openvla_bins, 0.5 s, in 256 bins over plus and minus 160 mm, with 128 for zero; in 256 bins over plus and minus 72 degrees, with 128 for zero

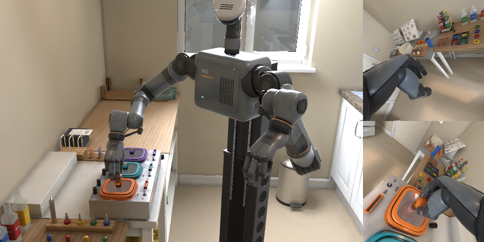R -252 214 1519, 0 93 37, -14 37 -92, 24, tips 17 26 123, 25 67 125, 6 66 124, -13 42 60. L 211 155 1058, -1 93 37, 72 -25 65, 36, tips 17 -20 124, 26 -73 124, 6 -73 124, -13 -40 67. Base. Camera 1767, 1 -93 -36

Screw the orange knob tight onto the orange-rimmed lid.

129 129 126 128 224 165 25 127 127 129 128 129 128 128 129 129 128 128 128 128 128 128 128 128 128 97 128 128 128 128 128 128 128 128 128 128 128 128 128 128 128
